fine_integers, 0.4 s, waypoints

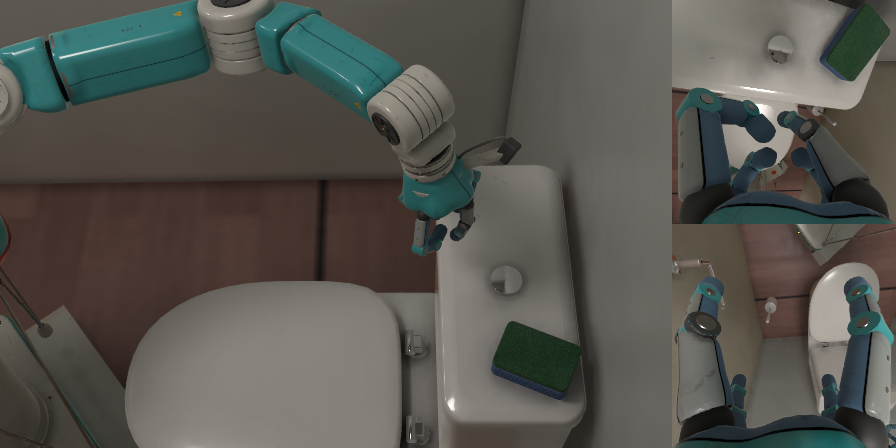R 418 19 259, 0 0 -100, 0 100 0, 126, tips 0 -73 123, 72 0 123, 0 72 123, -72 0 123. L 511 622 127, 25 11 -96, 92 27 27, 6, tips 0 1 124, 19 0 91, 0 -19 91, -19 0 91. Camera 924 192 1125, -44 28 -85, 62 78 -6
41828,1881,25871,19,-31399,10,12610,0,-7254,12323,7235,0,12329,0,7235,12329,-7235,0,12329,51077,62214,12699,17802,23883,3603,618,0,55,12365,1903,0,9146,0,-1903,9136,-1887,0,9118

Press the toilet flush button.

41788,1865,25854,18,-31409,12,12610,0,-7253,12323,7235,0,12329,0,7235,12329,-7235,0,12329,51090,62224,12655,17810,23881,3592,8853,0,6154,12745,6145,0,12445,0,-6145,12435,-6129,0,12418
